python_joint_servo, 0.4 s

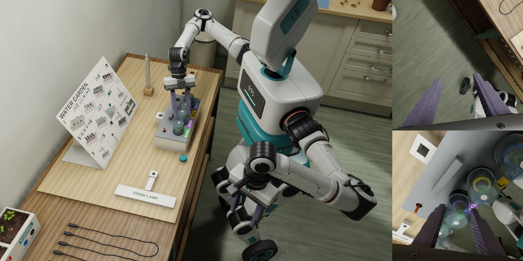R joints 108 69 -106 126 -70 66 -38, 361 -177 136, 0 42 -91, -100 0 0, 48. L joints 150 78 -120 103 -72 115 -124, 350 442 291, 0 0 -100, 51 -86 0, 60. Torso joints 327. Base. Camera 684 875 1148, -25 -66 -71, -95 29 6
right.servo_j([1.878, 1.202, -1.851, 2.193, -1.216, 1.154, -0.664])
right.gripper.move(0.048)
left.servo_j([2.616, 1.365, -2.099, 1.797, -1.256, 2.008, -2.160])
left.gripper.move(0.060)
torso.move(0.327)
base.move(0.000, 0.000, 0.000)

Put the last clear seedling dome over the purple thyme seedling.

right.servo_j([1.880, 1.189, -1.849, 2.184, -1.212, 1.165, -0.657])
right.gripper.move(0.065)
left.servo_j([2.617, 1.365, -2.098, 1.797, -1.255, 2.010, -2.160])
